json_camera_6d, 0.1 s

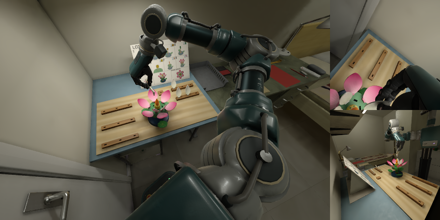R -76 -109 477, 24 47 85, -93 36 6, 0, tips 14 40 124, 24 51 125, 6 52 125, -10 42 56, -22 42 51. Base. Head -37 55. Camera 623, 0 -57 -82
{"arm": {"position": [-0.076, -0.109, 0.477], "rotation": [0.282, 0.804, -0.524, -0.930, 0.364, 0.057], "gripper": 0.000, "thumb": [0.014, 0.040, 0.124], "index": [0.024, 0.051, 0.125], "middle": [0.006, 0.052, 0.125], "ring": [-0.010, 0.042, 0.056], "little": [-0.022, 0.042, 0.051]}, "base": [0.000, 0.000, 0.000], "head": [-0.653, 0.963]}

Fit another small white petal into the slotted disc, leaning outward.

{"arm": {"position": [-0.086, -0.068, 0.513], "rotation": [0.332, 0.787, -0.521, -0.917, 0.399, 0.019], "gripper": 0.000, "thumb": [0.016, 0.052, 0.119], "index": [0.022, 0.045, 0.123], "middle": [0.006, 0.049, 0.122], "ring": [-0.011, 0.042, 0.057], "little": [-0.022, 0.042, 0.051]}, "base": [0.000, 0.000, 0.000], "head": [-0.650, 0.962]}
